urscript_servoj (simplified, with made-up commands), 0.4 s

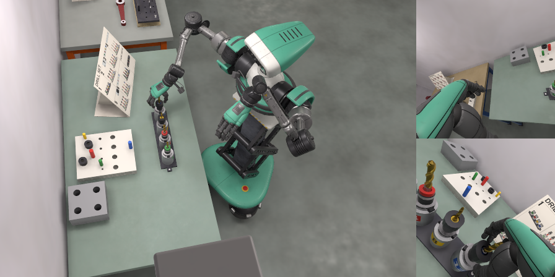R joints 121 95 -124 133 -128 68 -118, 410 -344 144, -1 -1 -100, 96 -27 0, 51, tips 15 14 125, 24 80 126, 6 80 126, -10 40 66, -21 39 60. L joints 119 37 -58 92 81 -115 50, 437 153 539, 0 0 -100, -100 0 0, 96, tips 15 12 123, 21 -106 124, 4 -106 125, -13 -107 122, -28 -104 102. Torso joints 313. Base. Camera 1145 667 1834, -40 -34 -85, -74 67 8
right: servoj([2.1152, 1.6530, -2.1653, 2.3275, -2.2409, 1.1802, -2.0565])
right: rq_move(120)
right: set_thumb([0.015, 0.014, 0.125])
right: set_index([0.024, 0.080, 0.126])
right: set_middle([0.006, 0.080, 0.126])
right: set_ring([-0.010, 0.040, 0.066])
right: set_little([-0.021, 0.039, 0.060])
left: servoj([2.0800, 0.6530, -1.0095, 1.6032, 1.4152, -2.0093, 0.8721])
left: rq_move(0)
left: set_thumb([0.015, 0.012, 0.123])
left: set_index([0.021, -0.106, 0.124])
left: set_middle([0.004, -0.106, 0.125])
left: set_ring([-0.013, -0.107, 0.122])
left: set_little([-0.028, -0.104, 0.102])
set_torso([0.313])
set_base([0.000, 0.000, 0.0000])

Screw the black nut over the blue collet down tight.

right: servoj([2.1145, 1.6549, -2.1654, 2.3278, -2.2419, 1.1785, -2.0511])
right: rq_move(152)
right: set_thumb([0.015, 0.020, 0.125])
right: set_index([0.024, 0.072, 0.126])
right: set_middle([0.006, 0.073, 0.126])
right: set_ring([-0.010, 0.041, 0.066])
set_base([0.000, 0.000, 0.0001])
